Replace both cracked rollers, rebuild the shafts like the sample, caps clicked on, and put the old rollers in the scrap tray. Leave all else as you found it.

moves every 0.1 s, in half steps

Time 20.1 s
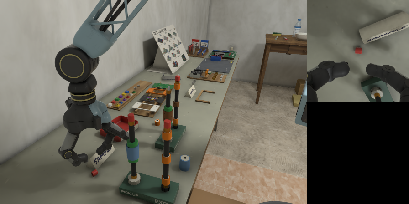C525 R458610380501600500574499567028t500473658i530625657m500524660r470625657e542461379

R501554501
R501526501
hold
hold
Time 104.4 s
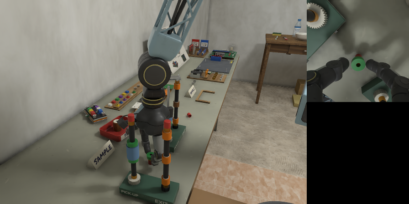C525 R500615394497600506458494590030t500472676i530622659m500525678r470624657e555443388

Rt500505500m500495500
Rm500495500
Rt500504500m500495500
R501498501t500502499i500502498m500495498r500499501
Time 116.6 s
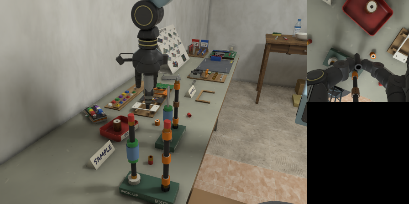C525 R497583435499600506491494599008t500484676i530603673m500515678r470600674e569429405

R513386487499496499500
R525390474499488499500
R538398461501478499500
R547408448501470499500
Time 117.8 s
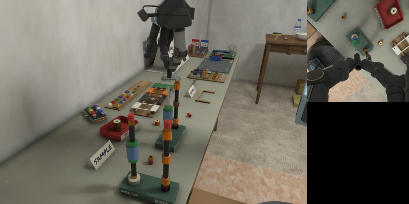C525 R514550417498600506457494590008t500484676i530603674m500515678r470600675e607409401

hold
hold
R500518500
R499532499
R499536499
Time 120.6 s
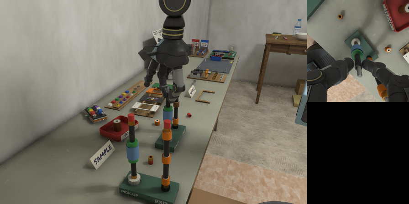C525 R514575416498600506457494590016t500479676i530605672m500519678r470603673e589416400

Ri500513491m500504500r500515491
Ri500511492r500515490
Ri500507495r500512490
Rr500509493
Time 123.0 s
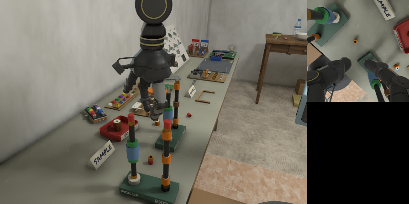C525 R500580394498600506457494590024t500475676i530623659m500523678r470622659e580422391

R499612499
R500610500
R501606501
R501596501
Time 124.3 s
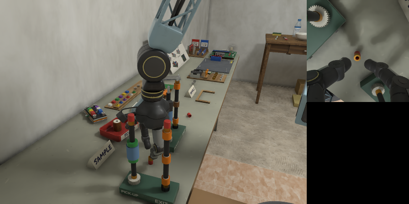C525 R500611394498600506457494590024t500475676i530623659m500523678r470622659e557440388

R500530500
R500532500
R500526500
R500518500
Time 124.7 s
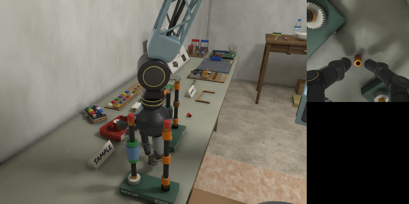C525 R500617394498600506457494590024t500475676i530623659m500523678r470622659e554444388

hold
hold
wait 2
Rt500502500i500502498m500498500
Rt500505500m500494500
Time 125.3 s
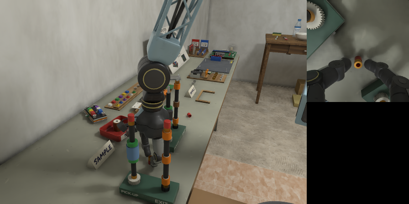C525 R500618394498600506457494590023t500476676i530622659m500522678r470622659e553445387

hold
Rt500505500m500494500
Rt500505500m500494500
Rt500505500m500494500
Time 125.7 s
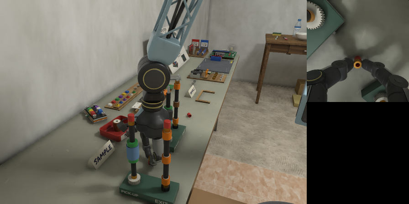C525 R500618394498600506457494590012t500481676i530622660m500516679r470622659e553445387

Rt500502499m500497498
Rt500505498i500501499m500491496r500500499
Rt500508496i500496503m500486493r500496503
Rt500509496i500493506m500485494r500493506
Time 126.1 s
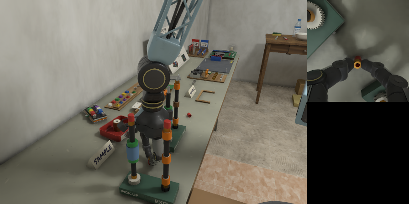C525 R500618394498600506457494590010t500482676i530618663m500515678r470617664e553445387

Rt500510496i500492506m500485494r500493505
R500492500i500494504r500495504
R500482500t500509497i500495503r500496503
R500458500i500494504r500494504
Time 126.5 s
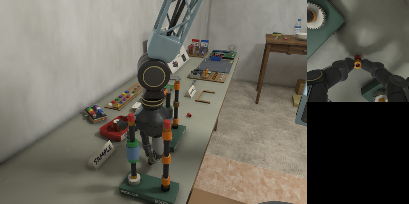C525 R500616394498600506457494590010t500482675i530609669m500515678r470611669e554444388

R501438501i500493504r500497502
R501414501i500493504
R503400500r500499501
R501394499i500495502
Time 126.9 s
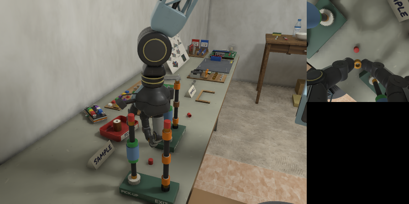C525 R500598394497600506457494590010t500482676i530602673m500515678r470607671e564433388

R500394500
R500394500i500496502r500501499
R500392503i500495502r500501499
R503392506
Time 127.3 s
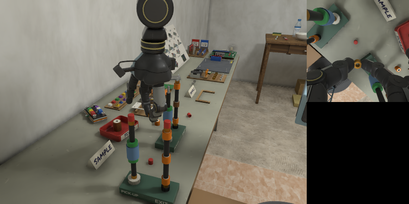C525 R500576394497600506458494590010t500482676i530596675m500515678r470607671e579423390

R506396511r500497501
R517408528r500496502
R532422548r500495503
R543446570r500494503
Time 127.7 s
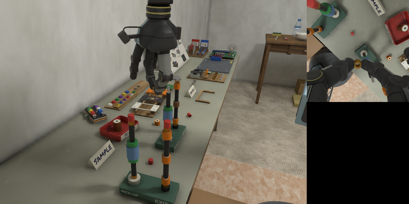C525 R504558401497600506457494590010t500482676i530595676m500515678r470603673e593415394

R549466581
R549484576
R540494562r500497501
R526508539
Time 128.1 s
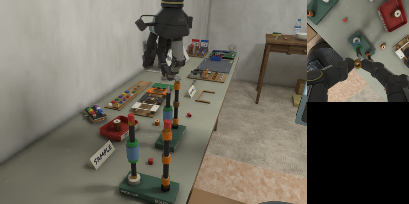C525 R513555415497600505457494590010t500482676i530595676m500515678r470597675e602411400

R513520521r500497501
R503516508
hold
R500500500
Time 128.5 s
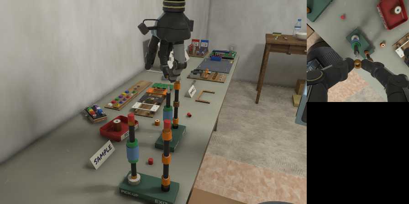C525 R514558417498600505457494590010t500482676i530595676m500515678r470595676e601411400

hold
hold
hold
R500516500
R499530499
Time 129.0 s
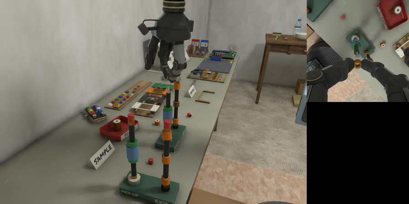C525 R514559417498600506457494590010t500482676i530595676m500515678r470595676e601411400

R499534499
R500526500
R501518501
R500516500
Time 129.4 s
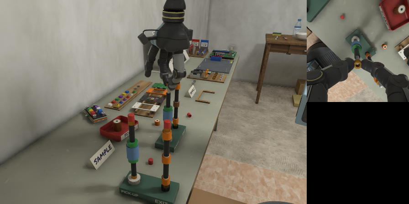C525 R514565416498600506457494590010t500482676i530595676m500515678r470595676e596413400

R500520500
R503526500
R500526500
R500520500
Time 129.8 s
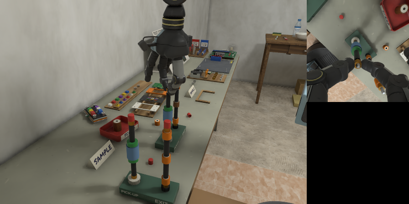C525 R514569417498600506457494590009t500482675i530595676m500515678r470595676e593415400

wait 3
R500502500
hold
Rt500504498m500492497
Rt500499500m500499500
Rm500501500
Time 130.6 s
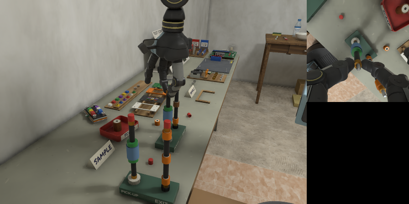C525 R514570417498600506457494590011t500482675i530595676m500516678r470595676e592415400

Rt500499500
Rt500499500m500501500
Rt500499500
Rt500495500i500502499m500505500r500502499
Rt500494500i500515492m500507499r500515492
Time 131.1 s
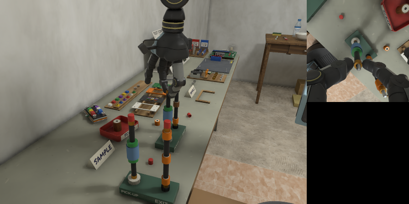C525 R514571416498600506457494590018t500479676i530595676m500519678r470596676e592415400

Rt500495500i500517491m500505499r500517491
Ri500517490m500502500r500516490
Ri500515490r500515489
Ri500513490r500513490
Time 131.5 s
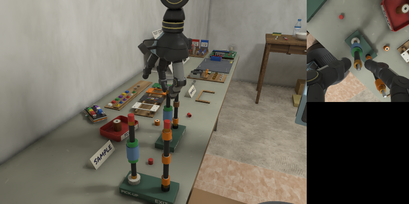C525 R514571417498600506457494590025t500475676i530617663m500523678r470617663e592415400

Ri500510492
Rr500505496
hold
R500498500
R500488500r500501499
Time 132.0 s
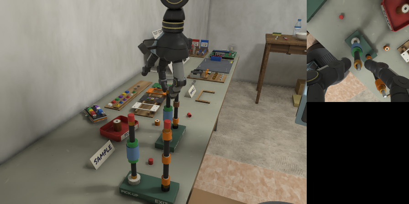C525 R514570417498600506457494590025t500475676i530624657m500523678r470624658e592415400

R500478500
R501466499
R503460500
R500464500
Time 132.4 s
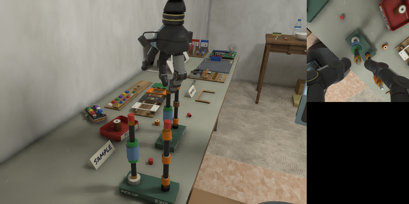C525 R514564416497600506458494590025t500475676i530624657m500523678r470624657e597413400

R500474500
R500488500
hold
hold
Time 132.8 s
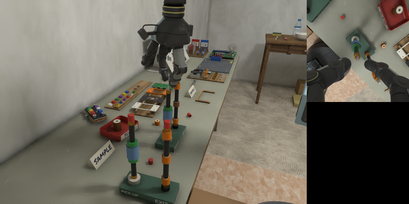C525 R514561416498600506457494590025t500475676i530624657m500523678r470624657e599412400

hold
Rt500497501m500503501
Rt500481506m500519505
Rt500456507m500544506
Rt500441501m500558500
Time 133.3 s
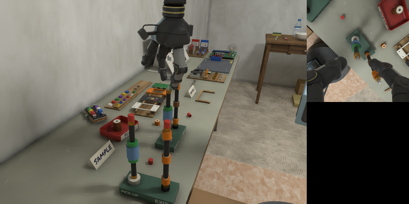C525 R514561416498600506457494590059t500459681i530624657m500541683r470624657e599412400

Rt500452496m500549494
Rm500529493
Rt500484494
hold
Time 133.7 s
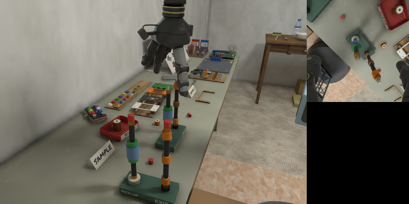C525 R514561416498600506457494590152t500413678i530624657m500589678r470624657e599412400

hold
R504498507500506500500t500500499m500496500
R509498514500514500500t500505499m500493500
R514500525499526501500t500509500m500490500
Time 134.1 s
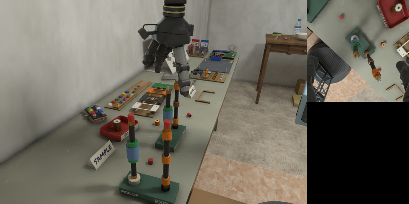C525 R515561418498600506461494592152t500411676i530624657m500586678r470624657e600412400

R517500534499532501500t500510500m500490500
R520500542497538500500t500510500m500489500
R520498542499538499500t500508500m500489500
R522498544499540499500t500507500m500489500
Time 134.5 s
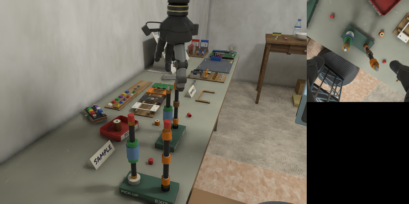C525 R518561425499600505486495599127t500423676i530624657m500573678r470624657e601411402

R522498541500540500500t500506500m500489500
R523500542500540500500t500506500m500489500
R523500542499540499500t500507499m500489500
R523500542499540499500t500508499m500489500
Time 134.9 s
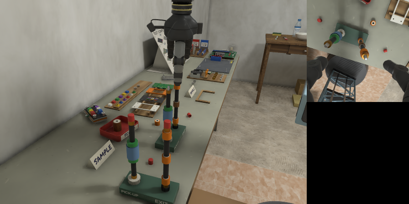C525 R523561434500600504514496599106t500430677i530624657m500559678r470624657e602411403

R522498541497540500500t500509499m500488500
R522498541499538501500t500509500m500488497
R522500544500538500500t500509500m500488492
R522500544500540500500t500509500m500489487
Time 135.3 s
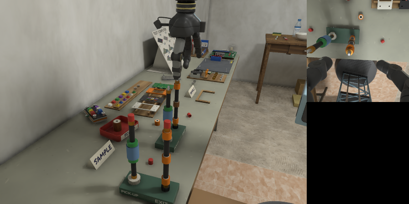C525 R528560442501600503541497591082t500439676i530624657m500544675r470624657e603411405

R522502541500540500500t500510500m500490485
R520502539500540500500t500509500m500490489
R522506538499540501500t500510496m500490495
R519508538499540501500t500511491m500490499
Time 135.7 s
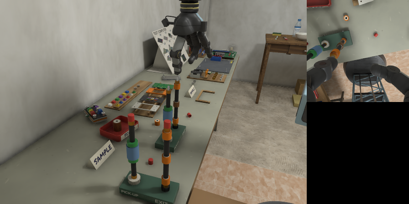C525 R532561450501600502565498576058t500450675i530624657m500531660r470624657e603411406

R522510538500538500500t500511486m500495500
R520512537500538500500t500511485m500496499
R519516535499540501500t500510490
R517518534499540501500t500508495m500498500
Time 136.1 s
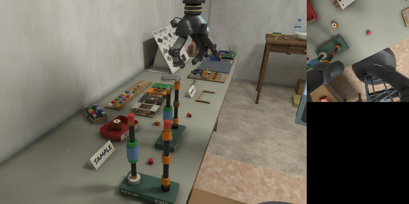C525 R536563457500600501583499555037t500465659i530624657m500525660r470624657e601412408

R517522531500540500500t500507499m500499500
R515526528500540500500t500506500
R515534528499538501500t500499501m500499500
R517556534499526501500t500499500i500498501m500496499r500498502
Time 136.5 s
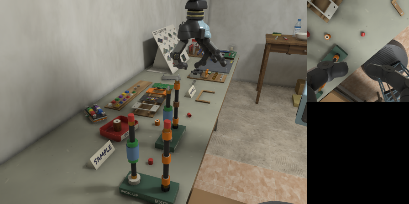C525 R539569463500600500595500530030t500471658i530624657m500524660r470624657e596414410

R519580535500514500500t500501500i500500499m500500501r500501500
R515602528i500501499m500499500r500501500
R509610517t500504500m500502500
R504616507
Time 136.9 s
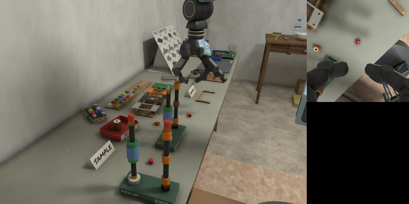C525 R542588469500600499597500524028t500472658i530625657m500523660r470624657e581422418

R501614501
R500610500
R500602500
R499578499
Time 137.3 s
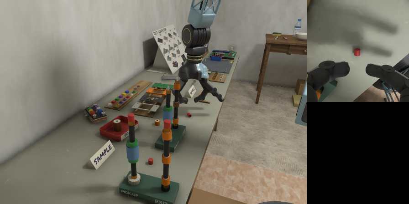C525 R542610469501600500597499524027t500473658i530625657m500524660r470625657e567435430

R499552499
R501524499
hold
hold
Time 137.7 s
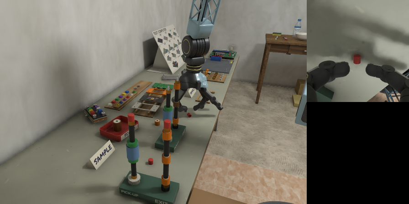C525 R542618469500600500597500524027t500474658i530625657m500524660r470625657e564439435

R499498499
hold
hold
R499512504
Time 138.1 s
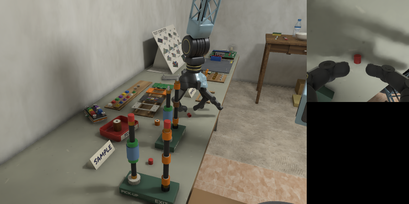C525 R542617469500600500597500524027t500474658i530625657m500524660r470625657e564439435

R496524507500498500500
R494534509
R497532506
R500524503
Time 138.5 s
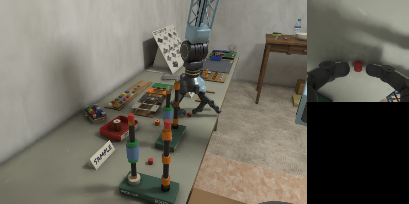C525 R541623470500600500597500525027t500474658i530625657m500524660r470625657e561444440

R500516500
R500508500
hold
hold
